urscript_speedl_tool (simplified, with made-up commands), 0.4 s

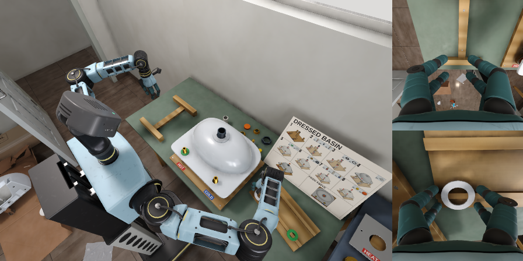R 251 983 307, -1 100 0, 49 0 -87, 66, tips 19 -41 131, 19 41 131, -19 41 131, -19 -40 131. L -304 764 822, 0 100 0, 68 0 -73, 35, tips 19 25 131, 19 -25 131, -19 -25 131, -19 25 131. Base. Camera 1013, -6 81 58, 100 7 0

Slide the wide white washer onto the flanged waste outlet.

right: speedl(in_tool([0.000, -0.002, 0.010, 0.00, 0.00, 0.00]), a=5)
right: rq_move(134)
right: set_thumb([-0.002, 0.021, 0.000])
right: set_index([0.000, -0.021, 0.000])
right: set_middle([0.000, -0.020, 0.000])
right: set_ring([0.000, 0.020, 0.000])
left: speedl(in_tool([0.000, 0.000, 0.000, 0.00, 0.00, 0.00]), a=5)
left: rq_move(176)
left: set_thumb([0.000, 0.000, 0.000])
left: set_index([0.000, 0.000, 0.000])
left: set_middle([0.000, 0.000, 0.000])
left: set_ring([0.000, 0.000, 0.000])
set_base([0.000, 0.000, 0.000])
